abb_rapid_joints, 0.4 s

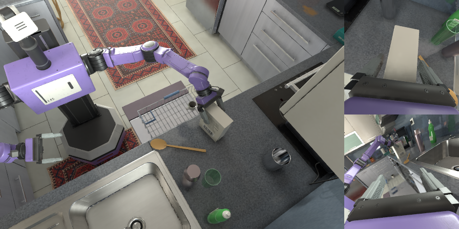R joints 135 77 46 134 19 -19 102, 446 -82 400, 35 93 -7, 89 -36 -27, 94. L joints 117 66 81 59 67 78 -20, 652 594 416, 67 12 -74, 17 -99 -1, 94. Torso joints 578. Camera 936 145 1318, -38 27 -89, 50 86 5
T_ROB_R: MoveAbsJ [135.4,76.6,45.6,133.6,19.3,-19.2,101.7], vmax, fine, tool0;
T_ROB_R: g_MoveTo 94.0;
T_ROB_L: MoveAbsJ [116.7,65.7,80.9,59.0,67.0,78.1,-19.7], vmax, fine, tool0;
T_ROB_L: g_MoveTo 94.0;
Set_torso [578.2];

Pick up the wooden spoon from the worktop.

T_ROB_R: MoveAbsJ [135.3,76.6,45.6,133.5,19.3,-19.4,101.7], vmax, fine, tool0;
T_ROB_L: MoveAbsJ [125.0,82.7,79.4,89.3,53.3,88.6,-6.2], vmax, fine, tool0;
T_ROB_L: g_MoveTo 81.0;
